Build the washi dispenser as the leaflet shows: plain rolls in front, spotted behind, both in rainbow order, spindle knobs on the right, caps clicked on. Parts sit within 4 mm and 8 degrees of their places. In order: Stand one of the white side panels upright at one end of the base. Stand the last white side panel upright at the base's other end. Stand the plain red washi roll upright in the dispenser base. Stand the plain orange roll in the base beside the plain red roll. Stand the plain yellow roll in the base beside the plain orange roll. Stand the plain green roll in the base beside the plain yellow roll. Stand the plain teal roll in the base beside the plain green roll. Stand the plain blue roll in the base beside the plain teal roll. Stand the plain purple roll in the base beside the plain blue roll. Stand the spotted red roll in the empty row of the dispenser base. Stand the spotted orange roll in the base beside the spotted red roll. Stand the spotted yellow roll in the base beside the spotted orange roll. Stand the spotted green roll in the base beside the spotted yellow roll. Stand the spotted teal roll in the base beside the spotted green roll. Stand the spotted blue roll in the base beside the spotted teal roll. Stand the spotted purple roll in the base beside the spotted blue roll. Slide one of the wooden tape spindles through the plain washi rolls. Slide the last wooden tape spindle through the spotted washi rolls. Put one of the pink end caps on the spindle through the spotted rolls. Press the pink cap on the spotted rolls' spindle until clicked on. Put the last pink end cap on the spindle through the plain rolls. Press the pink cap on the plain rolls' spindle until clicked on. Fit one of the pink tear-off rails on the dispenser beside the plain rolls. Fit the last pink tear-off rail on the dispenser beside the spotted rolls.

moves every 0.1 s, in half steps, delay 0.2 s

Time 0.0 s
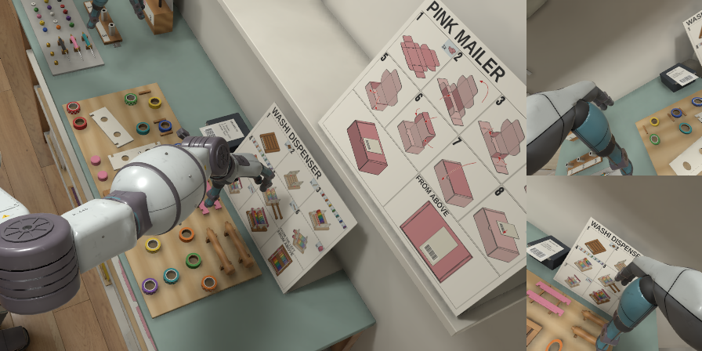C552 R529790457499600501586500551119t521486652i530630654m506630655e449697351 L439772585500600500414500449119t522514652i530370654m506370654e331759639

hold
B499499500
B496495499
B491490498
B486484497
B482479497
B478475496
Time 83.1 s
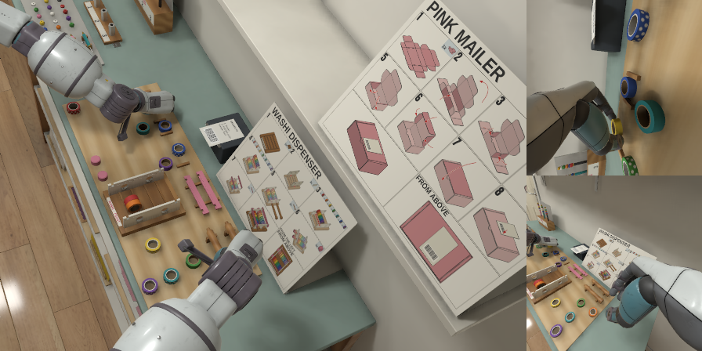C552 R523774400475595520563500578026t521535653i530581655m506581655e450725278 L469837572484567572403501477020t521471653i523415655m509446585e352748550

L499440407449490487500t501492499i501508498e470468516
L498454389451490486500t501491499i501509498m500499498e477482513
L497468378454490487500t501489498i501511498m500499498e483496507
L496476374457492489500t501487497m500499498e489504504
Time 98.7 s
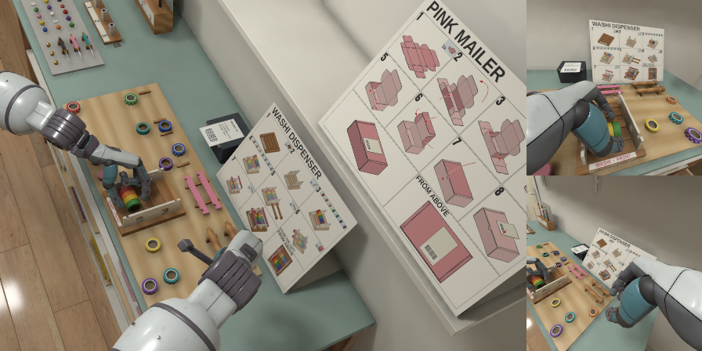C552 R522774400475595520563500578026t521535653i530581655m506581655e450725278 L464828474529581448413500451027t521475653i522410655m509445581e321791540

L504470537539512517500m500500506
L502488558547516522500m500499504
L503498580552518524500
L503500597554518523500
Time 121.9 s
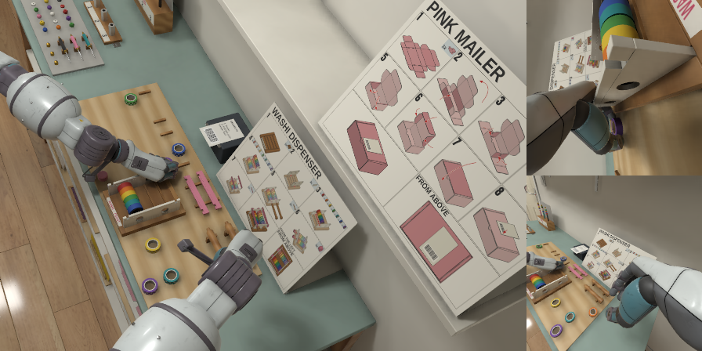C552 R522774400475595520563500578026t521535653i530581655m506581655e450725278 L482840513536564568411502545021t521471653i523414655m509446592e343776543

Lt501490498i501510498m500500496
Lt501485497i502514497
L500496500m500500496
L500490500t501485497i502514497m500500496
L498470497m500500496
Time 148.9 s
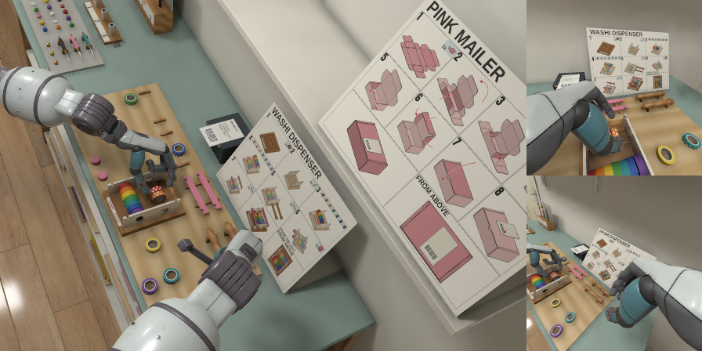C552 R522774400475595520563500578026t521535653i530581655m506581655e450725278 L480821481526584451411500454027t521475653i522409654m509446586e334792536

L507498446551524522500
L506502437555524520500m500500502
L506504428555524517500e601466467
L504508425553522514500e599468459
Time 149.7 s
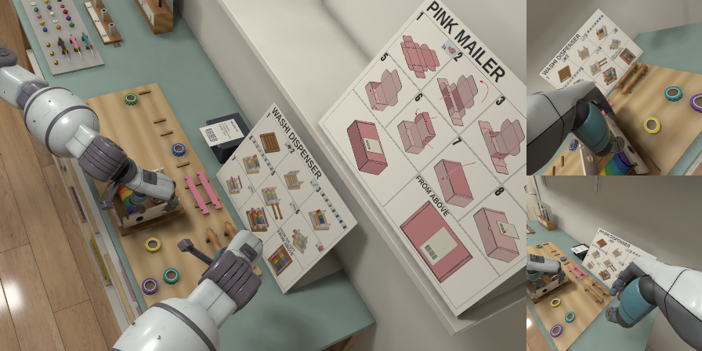C552 R522774400475595520563500578026t521535653i530581655m506581655e450725278 L481822460498598518401501484027t521475653i522409654m509446593e369779527

L499526436557524503500e573480437
L499530445556524501500e565480439
L499534462549520498500e549486448
L496538472542516497500
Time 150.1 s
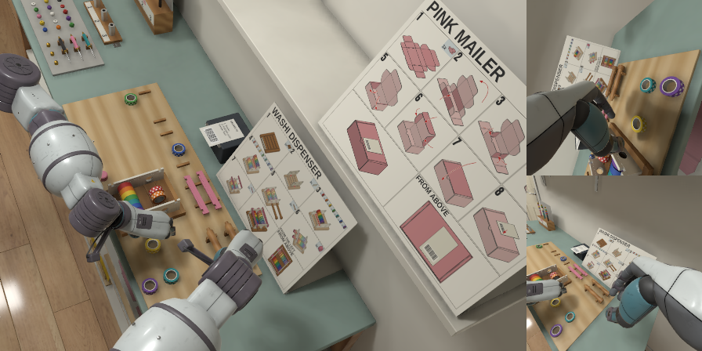C552 R523774400475595520563500578026t521535653i530581655m506581655e450725278 L481826448501583555400501500027t521475653i522409654m509446593e386776514

L497532486529512498500
L498524492516508500500
hold
hold
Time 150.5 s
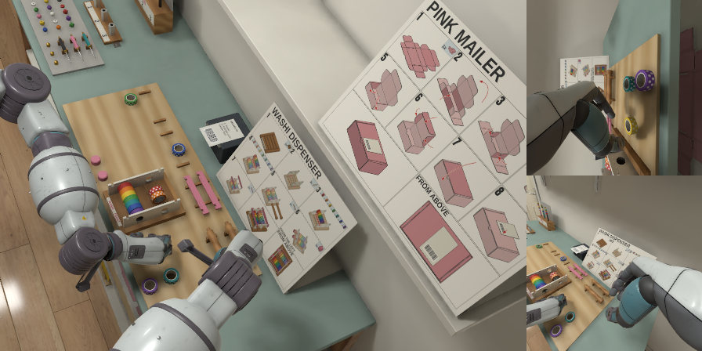C552 R523774400475595520563500578026t521535653i530581655m506581655e450725278 L481832444509566575401501511027t521475653i522409654m509446593e394774505

L500500500
hold
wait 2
L500508500
L501518502
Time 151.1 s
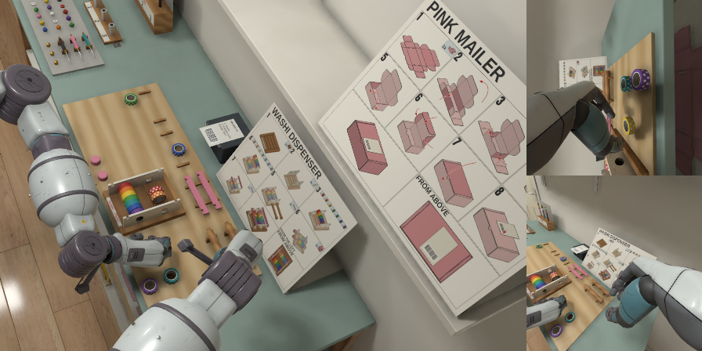C552 R523774400475595520563500578026t521535653i530581655m506581655e450725278 L481833443509565576401500512027t521475653i522409654m509446593e394774504

L501530502
L503534501
L500530500e499508494
L500520500
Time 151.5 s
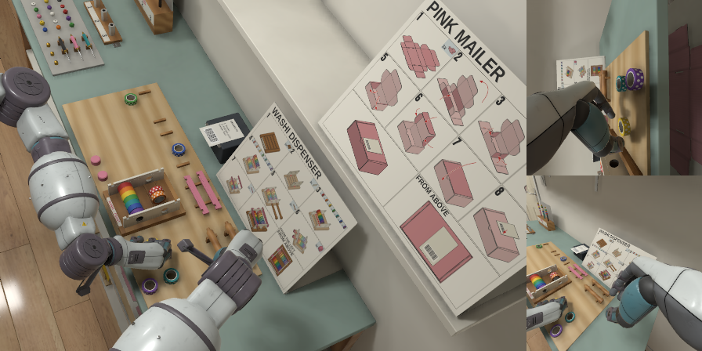C552 R522774400475595520563500578026t521535653i530581655m506581655e450725278 L481837444509565576401500512027t521475653i522409654m509446593e394776503

hold
L500504500
hold
hold
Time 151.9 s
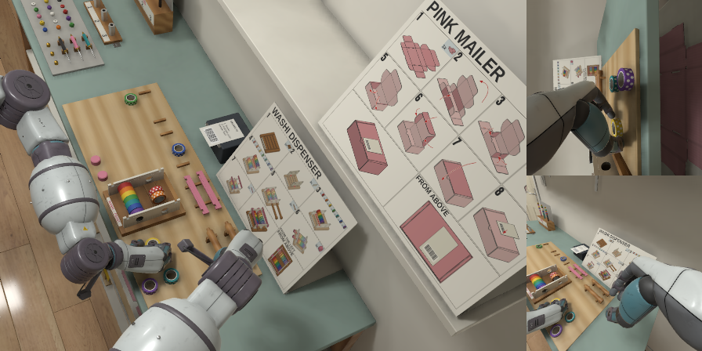C552 R522774400475595520563500578026t521535653i530581655m506581655e450725278 L481841444509565576401500512027t521475653i522409654m509446593e393778502

hold
Lt500497500i500503500
Lt500495500i500504500
hold
Lt500496500i500504500
Lt500497500i500504500
Lt500501500i500499500
Lt501496499i501504499m500499499
Lt501490498i501510498m500500496
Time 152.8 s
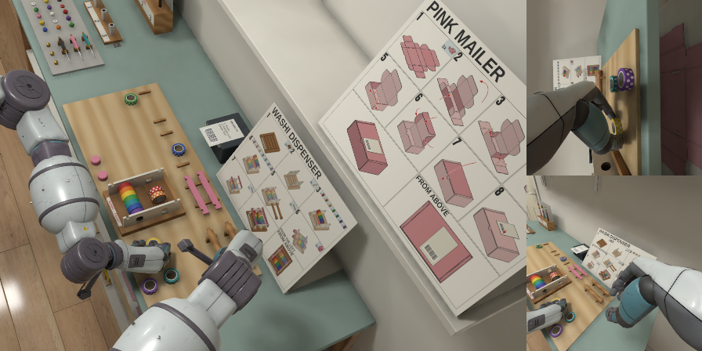C552 R522774400475595520563500578026t521535653i530581655m506581655e450725278 L481841444509565576401500512021t521471653i522413655m509446593e393778502

Lt501487497i502513497
Lm500500496
L500496500t501487498i502512498m500500496
L500490500m500500496
L500472504m500500496
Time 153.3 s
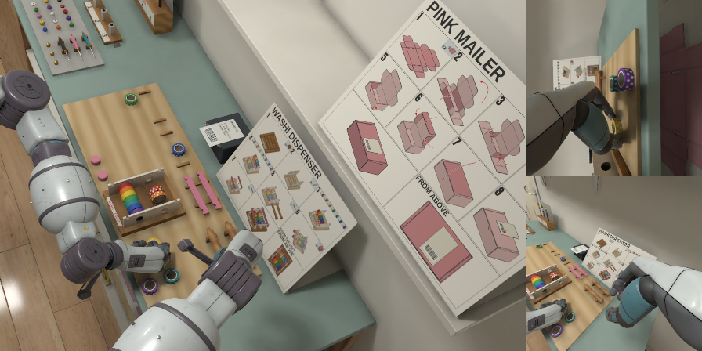C552 R522774400475595520563500578026t521535653i530581655m506581655e450725278 L481841444509565576401500512018t522469653i523414654m509446589e393778502

L500448512497498499500t501488497i501513497m500500496
L501430522488494500500e494468535
L504424537476490502500m500500496e483468548
L505432550461484503500e467482560
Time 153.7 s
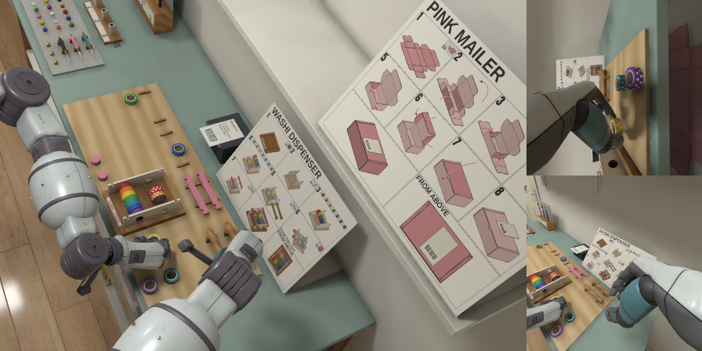C552 R523774400475595520563500578026t521535653i530581655m506581655e450725278 L481835445509565575401501512018t522468653i523414655m509446584e393776504

L504450557449478503500e448500563
L505466563441476501500m500498498e436514563
L506474565439474497500e428518560
L505484566438474495500
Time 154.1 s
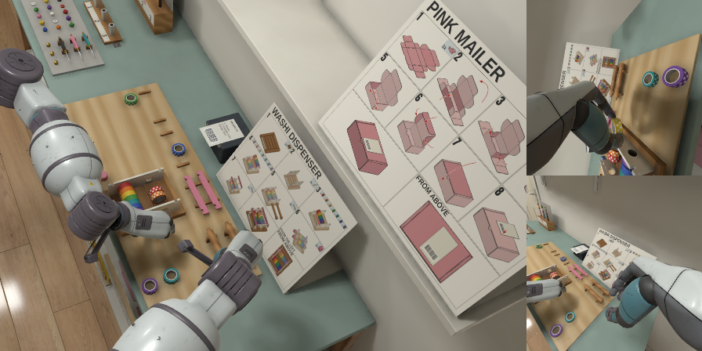C552 R522774400475595520563500578026t521535653i530581655m506581655e450725278 L481822453501582557400501501018t522468653i522414655m509446580e387772516

L505486566439474493500
L502492565439476488500
L500500562441474485500e407534542
L499504556442474482500
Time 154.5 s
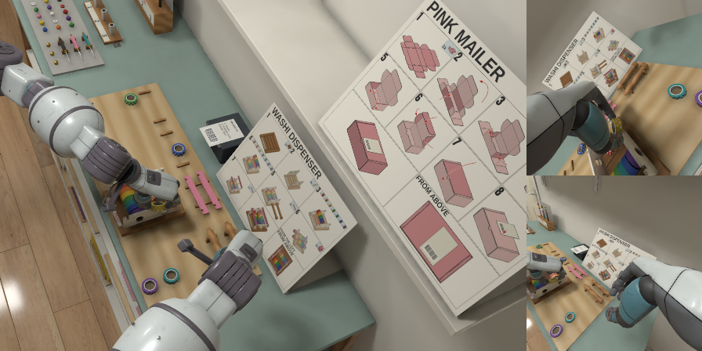C552 R523774400475595520563500578026t521535653i530581655m506581655e450725278 L482818464497599516402500482019t522468653i522414655m509444578e371776527

L498508547441474480500
L496516539444476478500
L495520528451478477500
L495522516463482482500
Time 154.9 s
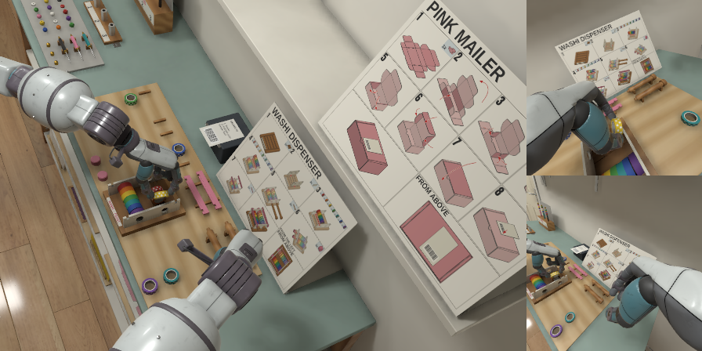C552 R522774400475595520563500578026t521535653i530581655m506581655e450725278 L483818474510596474406500465019t522468653i522414655m509444578e352784534

L497522506475488489500
L500514500487494493500
L500508500
hold
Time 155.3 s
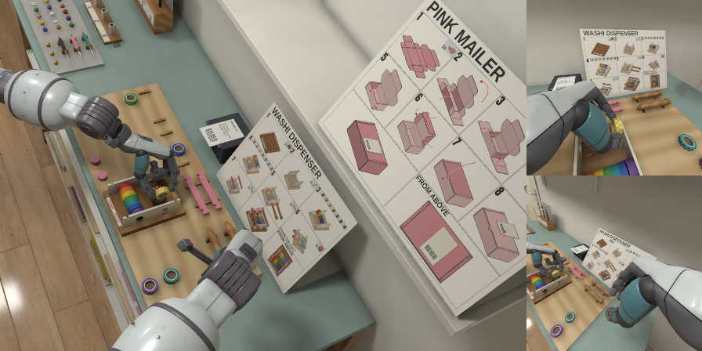C552 R522774400475595520563500578026t521535653i530581655m506581655e450725278 L483821478526583451412499453019t522468653i522414655m509444578e338793534

hold
hold
hold
L498520497503498501500e499502498
L498540497505498502500
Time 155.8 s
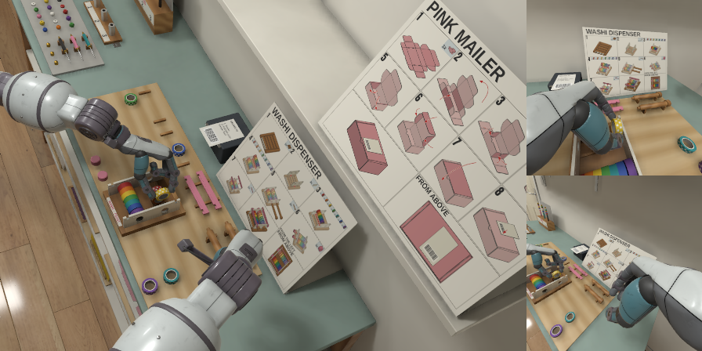C552 R522774400475595520563500578026t521535653i530581655m506581655e450725278 L483822478527582450412500452019t522468653i522414655m509444578e337794533

L500548496505498502500
L501540497505500502500
L498526501
L497514506
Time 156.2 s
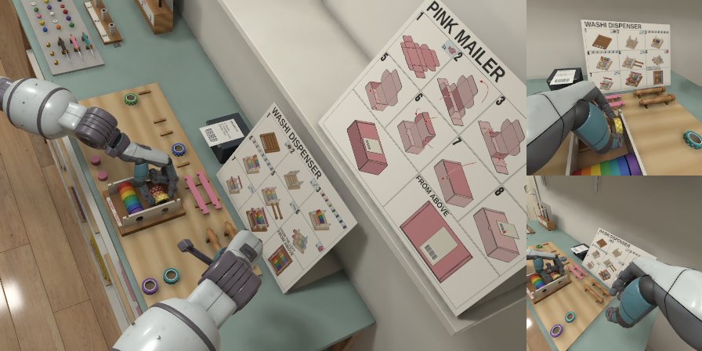C552 R522774400475595520563500578026t521535653i530581655m506581655e450725278 L483830477527584452413500451019t522468653i522414655m509444578e337796532

L493504513
L493500516
L491500516
L491502516497500499500
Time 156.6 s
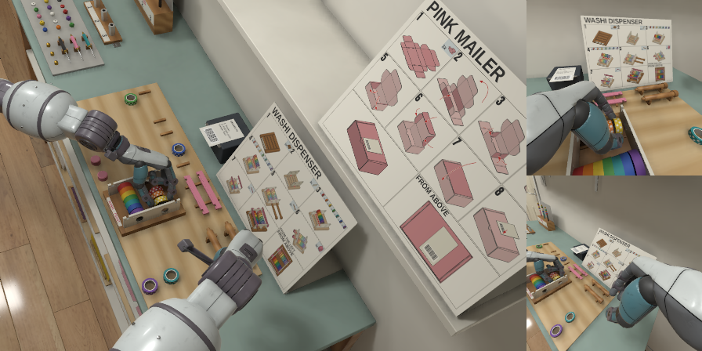C552 R523774400475595520563500578026t521535653i530581655m506581655e450725278 L482832479526584453413501451019t522468653i522414655m509444578e336797532

L492504514491500496500
L495506512484500493500
L497504506487500493500
hold
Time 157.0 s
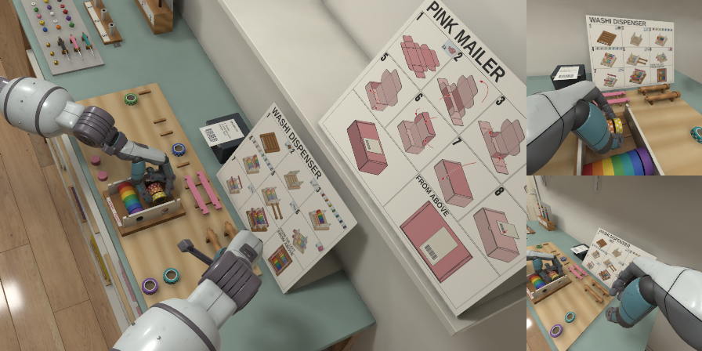C552 R523774400475595520563500578026t521535653i530581655m506581655e450725278 L480833482528582450413500451019t522468653i522414655m509444578e333797533

hold
hold
hold
hold
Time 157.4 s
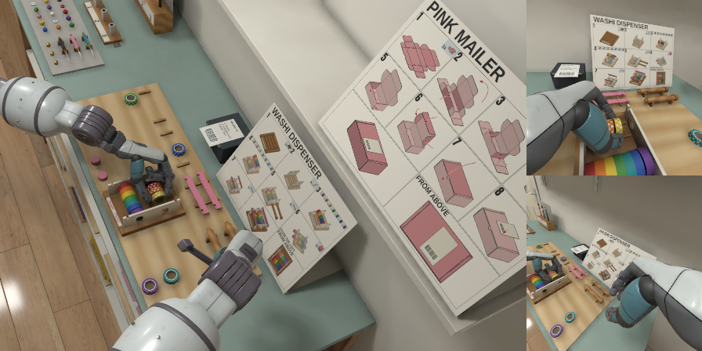C552 R522774400475595520563500578026t521535653i530581655m506581655e450725278 L480833482530579447413500451019t522469653i522414655m509444578e330797533

L500502500t500491498i501510498
L500504500t500497499i500503499
Lt500501500i500499500
hold
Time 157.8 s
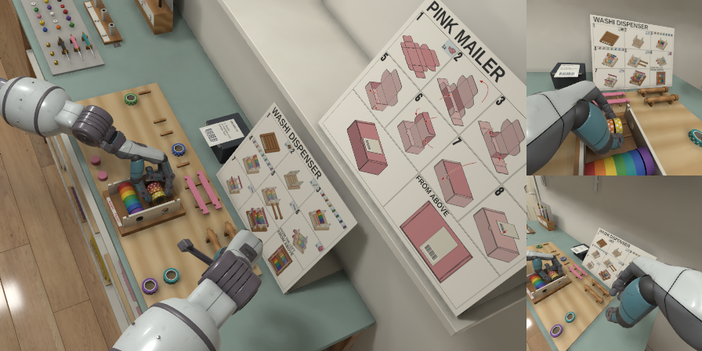C552 R522774400475595520563500578026t521535653i530581655m506581655e450725278 L480833482530579447413500451020t522469653i522414655m509444578e330797533

Li500499500
Lt500501500
L502492499t500503500i499497500
L500480500t500504500i499496500
L500456500503500501500t500504500m500500501e508480514
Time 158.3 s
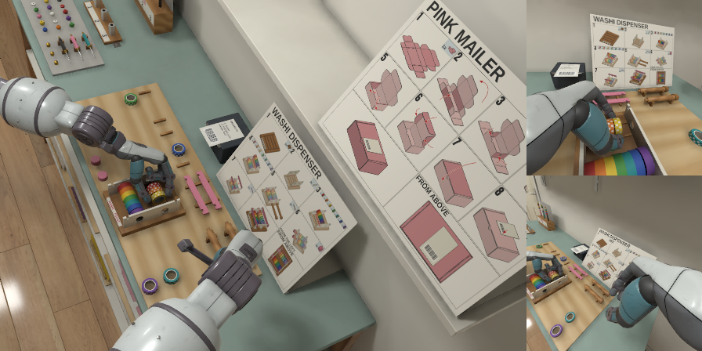C552 R522774400475595520563500578026t521535653i530581655m506581655e450725278 L480833482530579447413500451022t521471653i522412655m509444578e330797533

L499440503506500503500i500499500m500501506e514470522
L499438514516504509500m500500507
L492454527527506515500m500500507
L486474553538508520500m500500507
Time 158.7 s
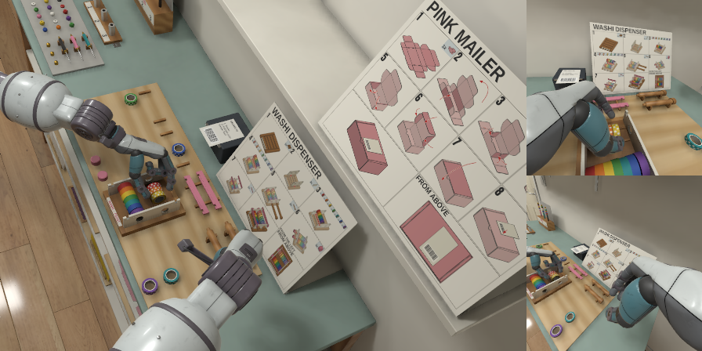C552 R523774400475595520563500578026t521535653i530581655m506581655e450725278 L480825482529580448413501451028t521475653i522408655m509444580e332794536

L478494576548510524500m500501506
L470502599549510523500m500501505
L466504608547510522500e495442532
L464508612541508521500e488446532
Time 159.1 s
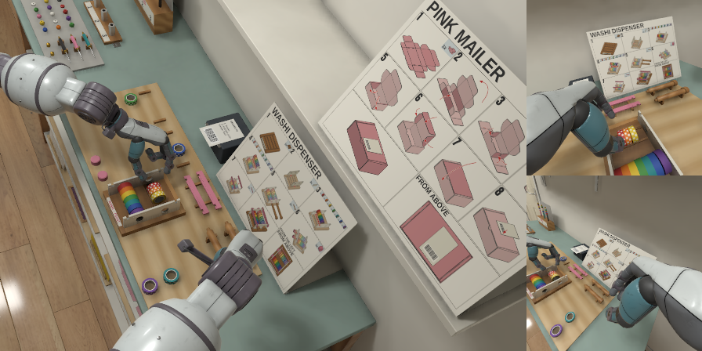C552 R523774400475595520563500578026t521535653i530581655m506581655e450725278 L476820493516594469410501456028t521475653i522408655m509445590e337784541

L463508614539508517500e482454529
L461514615536506516500e475466525
L464510613536506515500e473468522
L464510613537506514500e474470519
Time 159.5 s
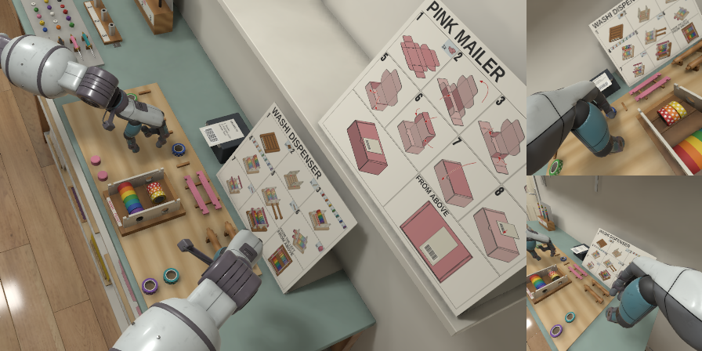C552 R522774400475595520563500578026t521535653i530581655m506581655e450725278 L468822517501600499407501462028t521475653i522408655m509445592e334773548

L462512613539508513500e473474517
L462516613540508514500e474480515
L463518610542508513500e476484511
L464520604546508513500e482488508
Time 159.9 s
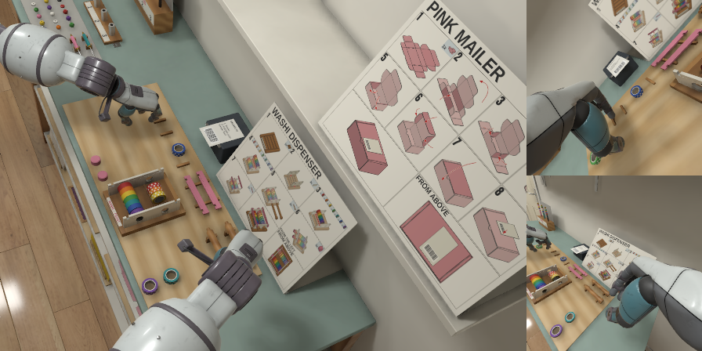C552 R523774400475595520563500578026t521535653i530581655m506581655e450725278 L460824542492596525406501467028t521475653i522408655m509445592e328767552

L466522596552508515500e484496504
L474526574552508515500e495506498
L484528550545508512500e502512495
L490528524532508508500
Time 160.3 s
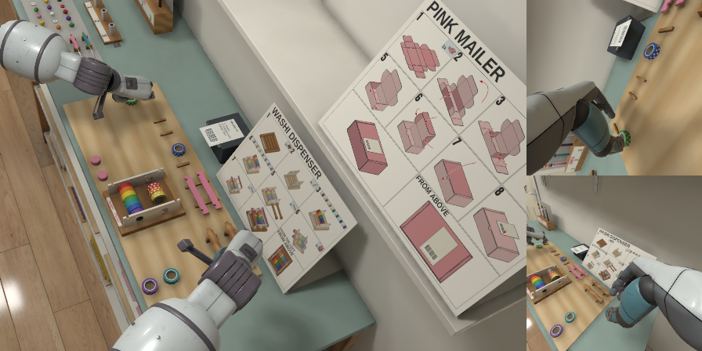C552 R522774400475595520563500578026t521535653i530581655m506581655e450725278 L452828566485582555404501473028t521475653i522408655m509445592e324764554

L496522509519504505500
L498512501510502501500
hold
L500500500
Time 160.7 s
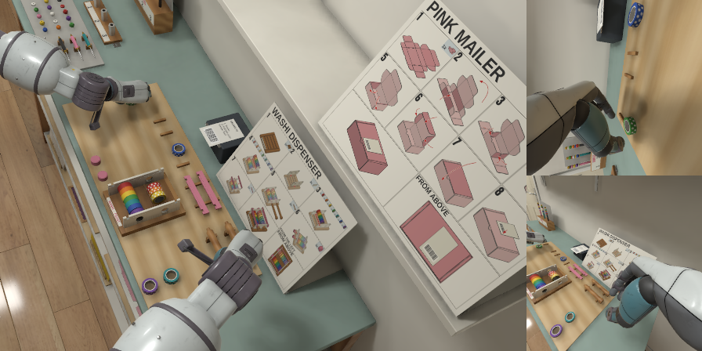C552 R523774400475595520563500578026t521535653i530581655m506581655e450725278 L449832574483565574403501477028t521475653i522408655m509445592e324767553

hold
hold
hold
L500508500
L500518500498500501500
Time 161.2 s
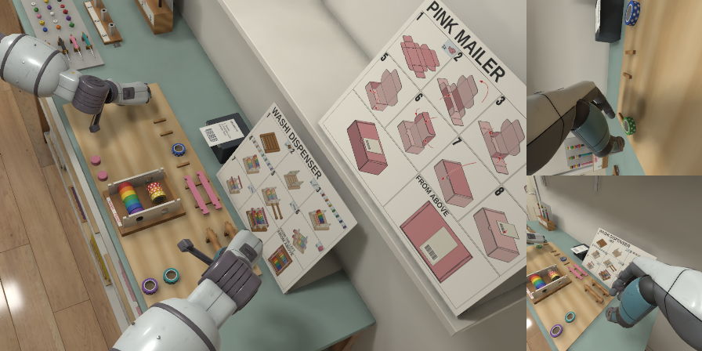C552 R522774400475595520563500578026t521535653i530581655m506581655e450725278 L450833574484564575403501478028t521475653i522408655m509445592e325767553

L500530500
L501534502
L500530500
L500520500
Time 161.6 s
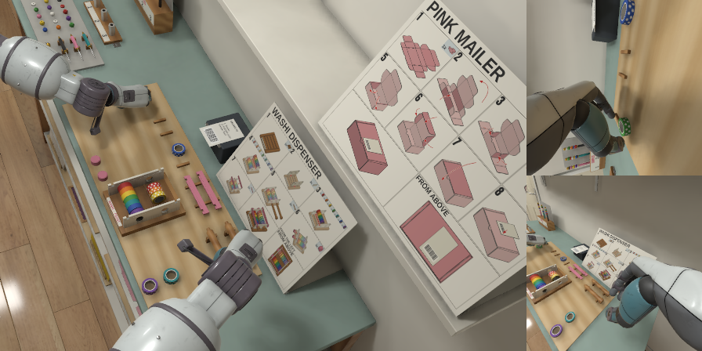C552 R522774400475595520563500578026t521535653i530581655m506581655e450725278 L450837574483565574403501477028t521475653i522408655m509445592e325769552

hold
hold
hold
hold
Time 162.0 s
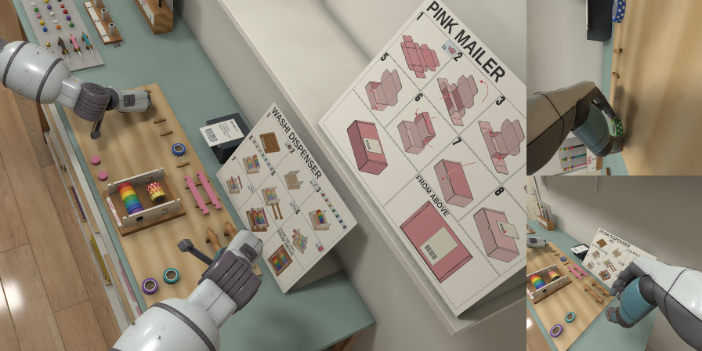C552 R522774400475595520563500578026t521535653i530581655m506581655e450725278 L450840574483565575403501478028t521475653i522408655m509445592e325771551

hold
Lt500497500i500503500
Lt500496500i500505500
hold
Lt500497500i501505500
Lt500497500i501505500
Lt500501500i500501500
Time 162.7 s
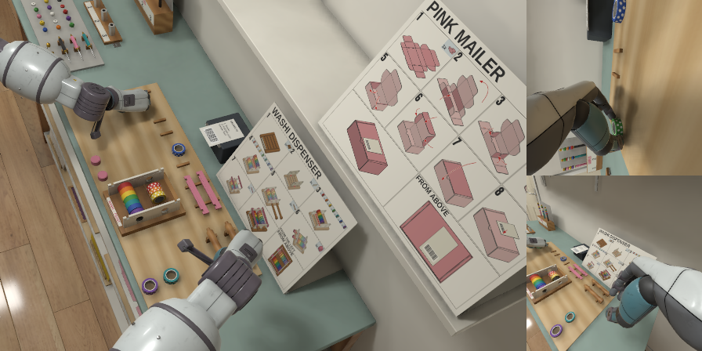C552 R522774400475595520563500578026t521535653i530581655m506581655e450725278 L450840574483565575403501478022t521472653i522413655m509445592e325771551

Lt500496499i500505499m500500499
Lt501490498i501510498m500501496
Lt501486497i502513497
Lm500500496
L500496500t501486498i502513497m500500496
L499490498m500500496
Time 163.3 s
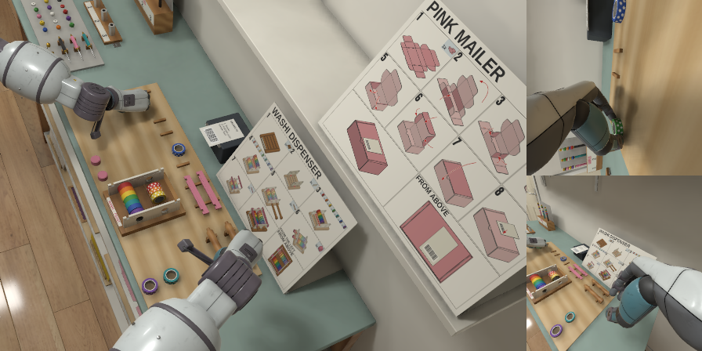C552 R522774400475595520563500578026t521535653i530581655m506581655e450725278 L450840574483565575403501478019t522471653i523416655m509446589e325771551

L504472491m500500496e503484505
L508448477m500500496e507478508
L519432453493498499500e515480506
L526434424485496497500m500500497e525490500
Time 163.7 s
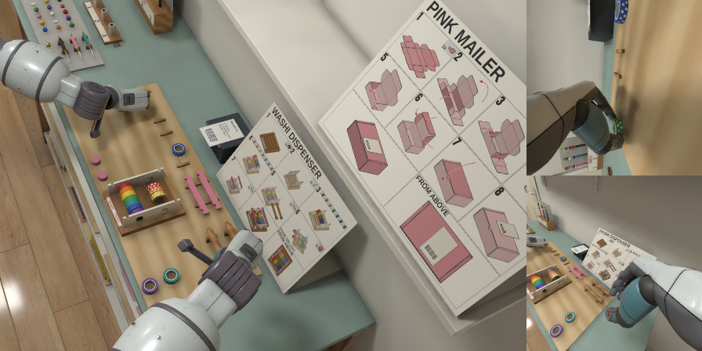C552 R522774400475595520563500578026t521535653i530581655m506581655e450725278 L450838574483565574403501478019t521470653i523416655m509446584e325769551

L537440402473494492500e536494494
L541454388460492490500m500499498e540502489
L542464385453492489500e541508487
L542474381452492488500e540516482
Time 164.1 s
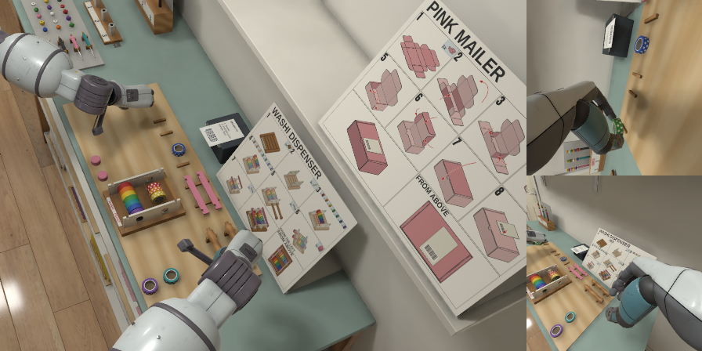C552 R522774400475595520563500578026t521535653i530581655m506581655e450725278 L455825559484572567403501476019t521470653i523416655m509446580e330766552

L541478384454490487500e539520480
L542484381454490487500e538526477
L542488381456492486500e536532473
L542492381455492484500e530536472
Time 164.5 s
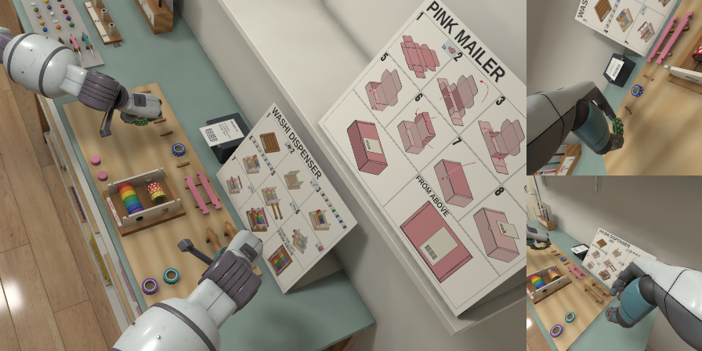C552 R523774400475595520563500578026t521535653i530581655m506581655e450725278 L464820534488591539405501470019t521470653i523416655m509445579e338769548

L540496382454490482500e524542469
L541498384451490481500e517548465
L538502387447490479500e506554465
L533510395443490475500e490564465
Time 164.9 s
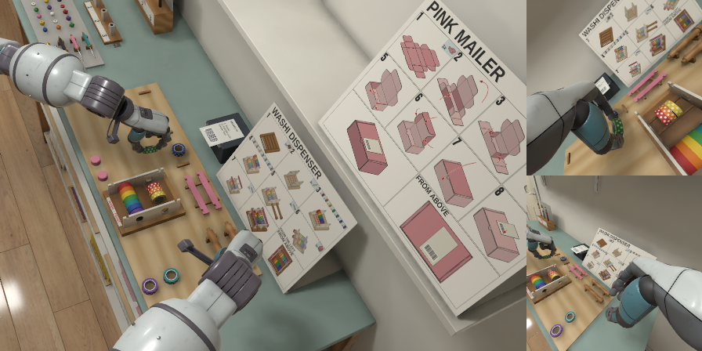C552 R523774400475595520563500578026t521535653i530581655m506581655e450725278 L473818507497600507407500464019t521470653i523416655m509445579e345777542

L527516412443488472500e472570465
L519522435446488473500e457570467
L512522459455490477500e456556474
L504520482471494484500
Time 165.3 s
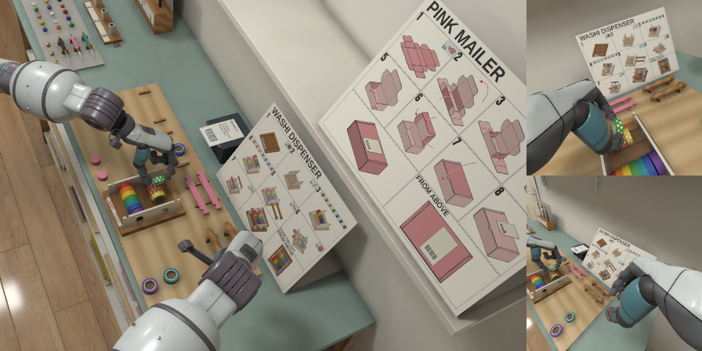C552 R523774400475595520563500578026t521535653i530581655m506581655e450725278 L481819484514594469410500456019t521470653i523416655m509445579e344789535

L500514496485498490500
hold
hold
L501500502
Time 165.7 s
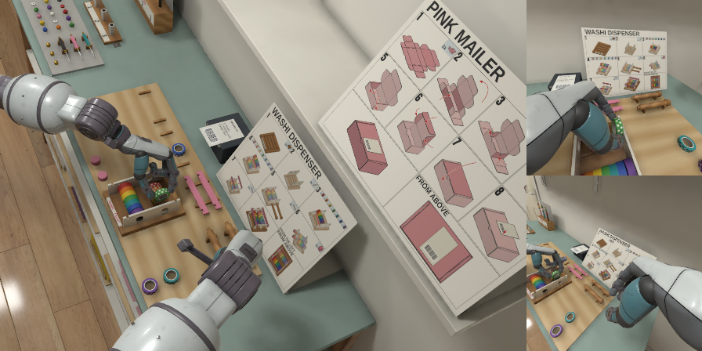C552 R522774400475595520563500578026t521535653i530581655m506581655e450725278 L483822477527582450412500452019t521470653i523416655m509445579e337797531

hold
Lt502486497m500499499
hold
hold
L500522500503498501500
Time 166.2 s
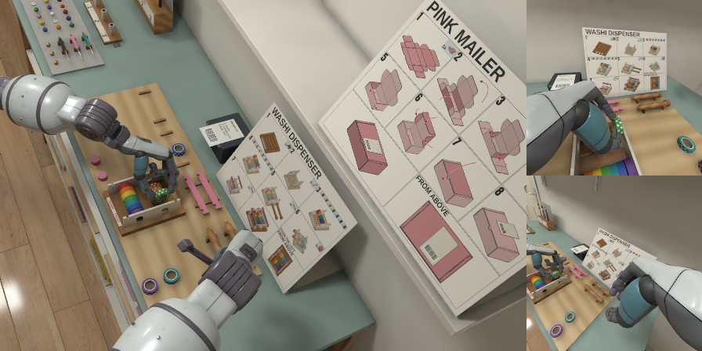C552 R522774400475595520563500578026t521535653i530581655m506581655e450725278 L483822478527582449412500452020t522470653i523416655m509444579e337797531

L502542499506496503500
L501548497
L502536499504500503500
L498526501
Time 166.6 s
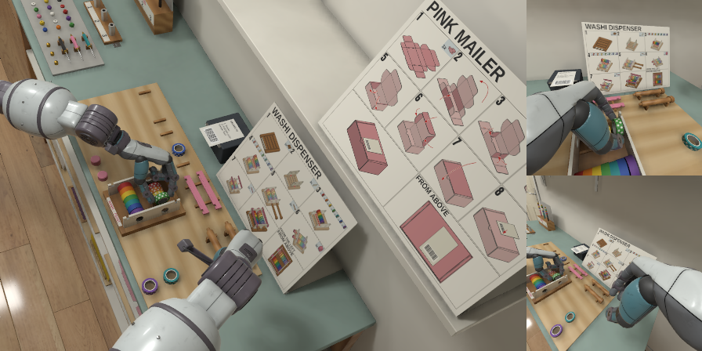C552 R522774400475595520563500578026t521535653i530581655m506581655e450725278 L483828478527584452413500451020t522470653i523416655m509444578e337799530

L496514505
L492506511
L493502516
L491500516
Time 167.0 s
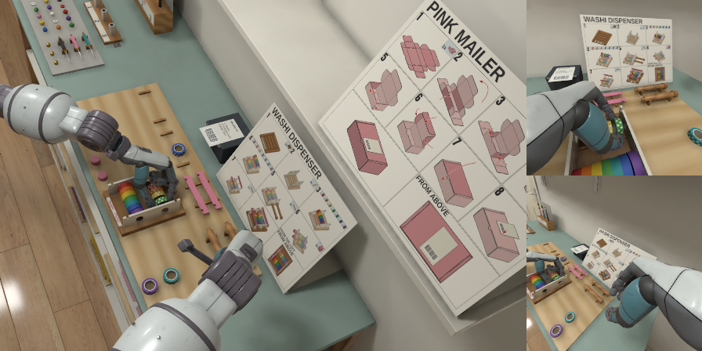C552 R523774400475595520563500578026t521535653i530581655m506581655e450725278 L482833478526584453413500451020t522470653i523416655m509444578e336801529

L491500516
L493502516493500495500
L495506512486500492500
L497506506487498493500
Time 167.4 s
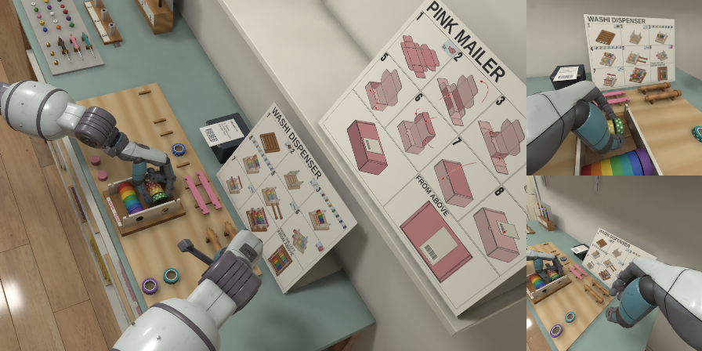C552 R523774400475595520563500578026t521535653i530581655m506581655e450725278 L481833481526584452413500451020t522470653i523416655m509444578e334800530

L498502501
hold
hold
hold
